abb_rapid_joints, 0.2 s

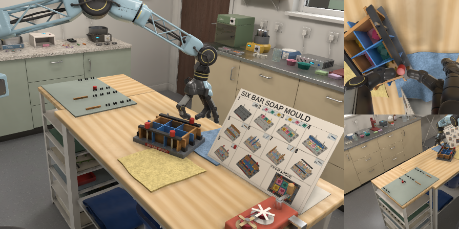R joints 35 69 -16 52 13 69 -19, 694 -588 102, -13 5 -99, 86 -49 -14, 24, tips 0 -25 159, 30 106 170, 0 22 161, -30 107 170. Torso joints 629. Camera -442 -1201 681, 77 49 -40, 55 -83 5
MoveAbsJ [35.3,68.8,-16.0,51.7,13.0,68.5,-18.6], vmax, fine, tool0;
g_MoveTo 24.4;
Set_thumb [0.0,-25.3,158.6];
Set_index [30.3,106.0,170.3];
Set_middle [0.0,22.3,160.7];
Set_ring [-30.3,106.9,170.0];
Set_torso [628.8];

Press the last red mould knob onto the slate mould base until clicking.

g_MoveTo 24.2;
Set_thumb [0.0,-24.8,157.7];
Set_index [30.3,123.0,158.3];
Set_middle [0.0,23.4,160.5];
Set_ring [-30.3,121.9,159.0];
